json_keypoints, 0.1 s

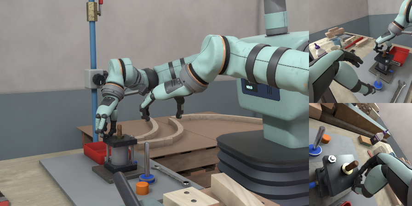R 549 -44 109, 0 0 -100, 69 73 0, 4, tips 14 26 90, 15 48 91, 6 37 61. L 448 130 200, -11 -56 -82, -98 20 0, 60, tips 12 -3 105, 20 -75 105, 6 -76 105. Base. Camera 705 865 346, -30 -94 -15, -95 31 0
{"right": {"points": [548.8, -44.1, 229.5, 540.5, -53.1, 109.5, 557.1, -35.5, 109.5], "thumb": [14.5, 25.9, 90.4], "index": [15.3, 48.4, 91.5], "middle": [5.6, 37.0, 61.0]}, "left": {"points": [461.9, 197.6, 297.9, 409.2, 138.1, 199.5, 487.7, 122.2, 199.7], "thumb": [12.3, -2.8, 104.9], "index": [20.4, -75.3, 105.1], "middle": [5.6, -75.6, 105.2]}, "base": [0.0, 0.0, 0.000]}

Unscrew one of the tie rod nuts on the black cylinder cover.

{"right": {"points": [549.6, -44.5, 230.0, 545.7, -54.0, 110.0, 553.3, -35.5, 110.0], "thumb": [15.3, 30.0, 88.7], "index": [16.3, 43.4, 88.5], "middle": [5.6, 37.0, 58.0]}, "left": {"points": [461.8, 197.0, 298.1, 409.0, 137.6, 199.6, 487.7, 121.7, 199.8], "thumb": [12.4, -2.5, 104.8], "index": [20.4, -74.9, 105.1], "middle": [5.6, -75.8, 105.3]}, "base": [0.1, 0.0, 0.000]}
